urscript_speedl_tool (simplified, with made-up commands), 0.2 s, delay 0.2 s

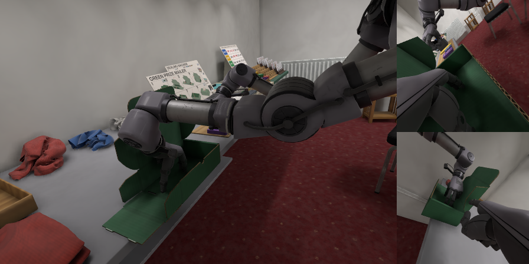R 9 294 793, -24 95 -18, -76 -30 -58, 0, tips 31 82 89, 30 143 97, 5 40 64, -11 37 59, -27 36 55. L -111 354 574, -9 99 7, -43 3 -90, 96, tips 15 10 123, 25 -98 126, 5 -107 125, -11 -40 66, -27 -38 59. Base. Camera 1150, -4 36 93, 99 11 0

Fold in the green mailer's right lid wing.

right: speedl(in_tool([0.024, 0.081, 0.023, -0.05, -0.07, 0.14]), a=5)
right: rq_move(255)
right: set_thumb([0.000, 0.000, 0.000])
right: set_index([0.001, 0.010, -0.020])
right: set_middle([0.000, 0.000, 0.000])
right: set_ring([0.000, 0.000, 0.000])
right: set_little([0.000, 0.000, 0.000])
left: speedl(in_tool([0.000, 0.000, 0.000, 0.00, 0.00, 0.00]), a=5)
left: rq_move(36)
left: set_thumb([0.000, 0.000, 0.000])
left: set_index([0.000, 0.000, 0.000])
left: set_middle([0.000, 0.000, 0.000])
left: set_ring([0.000, 0.000, 0.000])
left: set_little([0.000, 0.000, 0.000])
set_base([0.000, 0.000, 0.00])
